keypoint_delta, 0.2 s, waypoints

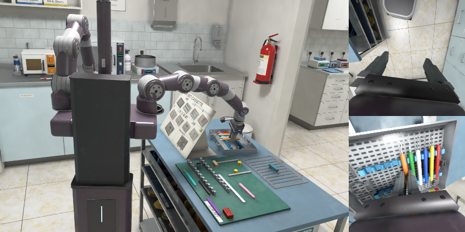R 398 739 1602, -6 95 30, -19 -31 93, 11. L -439 577 1591, 0 100 0, -100 0 -7, 94. Base. Camera 776, 2 36 93, 100 -7 0

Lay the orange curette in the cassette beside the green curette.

R500505501499496509503503489 L500500500500500500500500500 B500500500
